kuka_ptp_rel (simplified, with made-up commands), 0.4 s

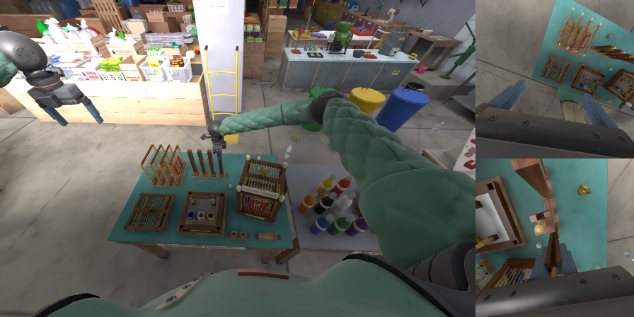R joints 81 19 -110 85 -97 66 -12, 796 26 958, 0 0 -100, 99 -16 0, 22. L joints 90 75 -81 112 93 -98 37, 676 491 1339, 0 0 -100, 0 -100 0, 110. Torso joints 924. Base. Head -7 49. Camera 144 -3 1680, 65 -8 -76, -12 -99 0

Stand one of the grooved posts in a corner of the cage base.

R: PTP_REL {A1 2.59, A2 1.03, A3 0.83, A4 2.62, A5 1.49, A6 1.94, A7 1.18}
R: GRIP(0.0)
L: PTP_REL {A1 0.03, A2 0.03, A3 0.02, A4 0.06, A5 0.02, A6 -0.03, A7 0.03}
